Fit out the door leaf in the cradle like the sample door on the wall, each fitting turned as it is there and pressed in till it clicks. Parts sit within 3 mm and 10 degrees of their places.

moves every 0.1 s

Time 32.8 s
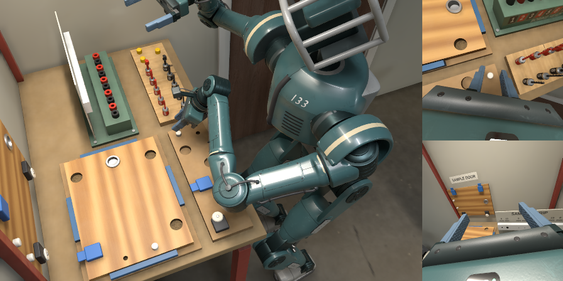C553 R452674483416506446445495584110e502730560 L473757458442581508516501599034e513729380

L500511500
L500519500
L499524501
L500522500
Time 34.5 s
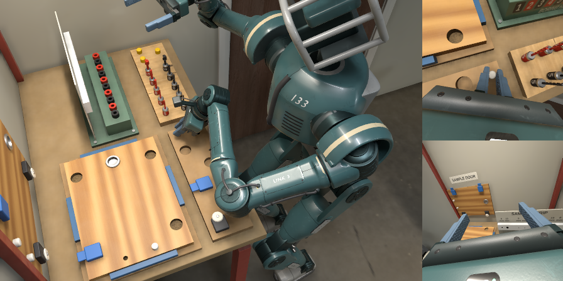C553 R451674483416506446445495584110e502730560 L473764458442581509516500599016e515733379

L499470497
L497474487
L494485472
L491495459
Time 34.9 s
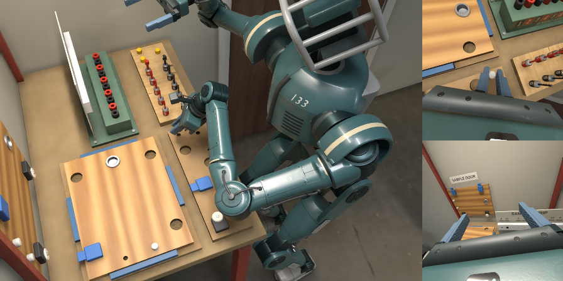C553 R452674484416506446445495584110e502730560 L472756452442581509516500599016e515729374

L489499451
L488500448499500501500
L488500447
L488500447
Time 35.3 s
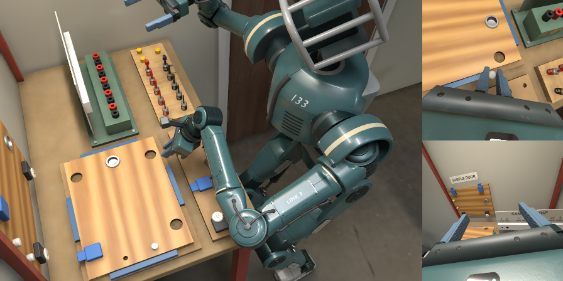C553 R452674483416506446445495584110e502730560 L466755428442581509516501599016e522729356

L488500447
L489500448
L489500448
L488500447
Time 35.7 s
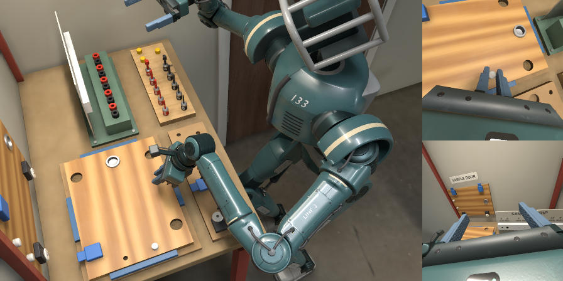C553 R452674483416506446445495584110e502730560 L461755408442581509516501599016e533728341

L488500447
L488500447
L488500448
L488500448
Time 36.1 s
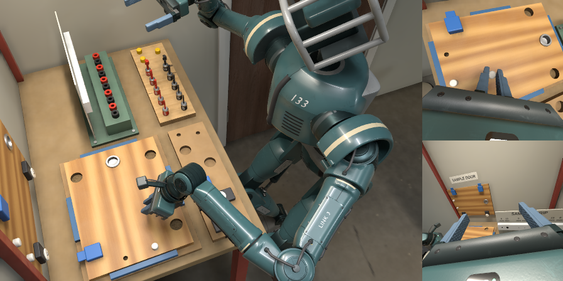C553 R452674483416506446445495584110e502730560 L455756382442581509516501599016e544726331

L488500447
L489502447
L489505449
L490506456
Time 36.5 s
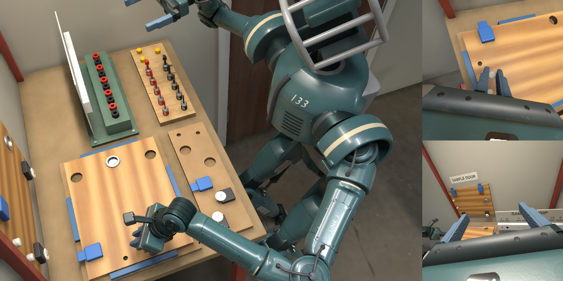C553 R452674483416506446445495584110e502730560 L450757360442581509516500599016e550725326

L493506468
L496504482
hold
L500500499
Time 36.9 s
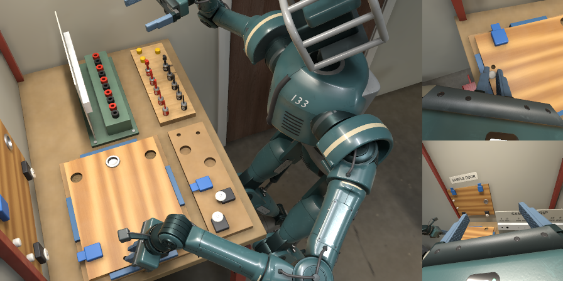C553 R452674483416506446445495584110e502730560 L449758353442581509516501599016e552725326

L500500500
hold
L496502501
L489505503
L485507505
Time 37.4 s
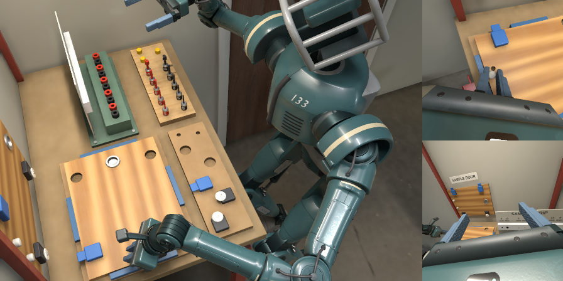C553 R452674483416506446445495584110e502730560 L447759354442581509516501599016e550726327

L487507504
L491507503500500500500
L496508502
L499509500
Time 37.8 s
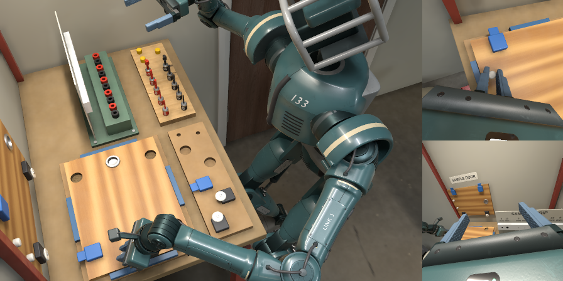C553 R452674483416506446445495584110e502730560 L442762355442581509516501599016e546727329

L501508500
L500507499
hold
L500500500
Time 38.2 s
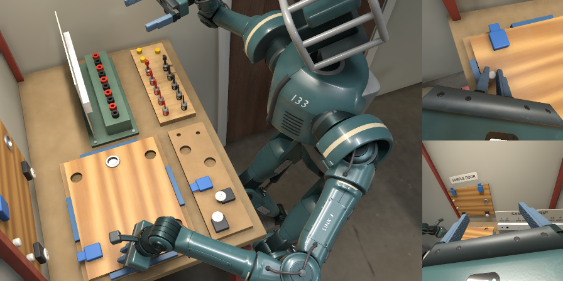C553 R452674483416506446445495584110e502730560 L442765355442581509516501599016e547728329

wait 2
L501505500500500499500
L501509500500500498500
L502514500500500497500e498500501
L503519500500500496500
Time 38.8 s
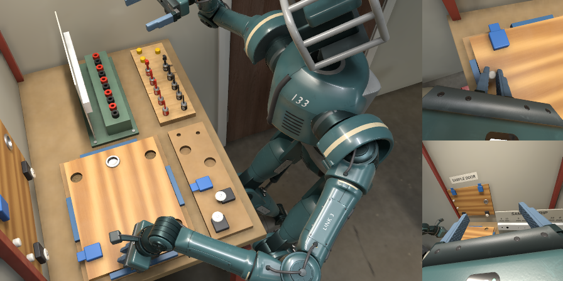C553 R452674484416506446445495584110e502730560 L442765355442581509516501599016e547727329

L503522500500500495500
L504525500
hold
L504524500
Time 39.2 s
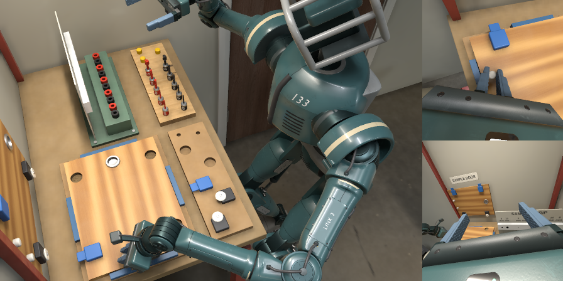C553 R452674484416506446445495584110e502730560 L443765355442581509516501599016e547727329

L503517500500500495500
L501509500500500497500
L501504500500500498500
L500499500500501499500
